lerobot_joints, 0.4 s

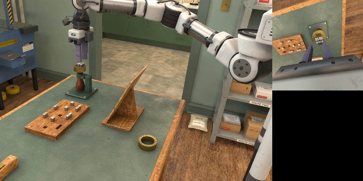R joints 20 107 -94 67 -73 93 33, 847 156 167, 0 1 -100, 23 -97 -1, 33. Torso joints 674. Base. Camera 169 831 497, 46 -77 -44, -83 -55 8
{"j1.pos": 19.8, "j2.pos": 107.0, "j3.pos": -93.5, "j4.pos": 66.7, "j5.pos": -72.8, "j6.pos": 93.1, "j7.pos": 33.3, "grip.pos": 30, "t1.pos": 674.2, "forward.pos": 0.0, "left.pos": 0.0, "turn_left.pos": 0.0}

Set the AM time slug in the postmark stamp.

{"j1.pos": 9.0, "j2.pos": 106.9, "j3.pos": -94.6, "j4.pos": 62.0, "j5.pos": -72.7, "j6.pos": 94.0, "j7.pos": 39.3, "grip.pos": 28, "t1.pos": 674.1, "forward.pos": -0.1, "left.pos": 0.1, "turn_left.pos": 0.0}
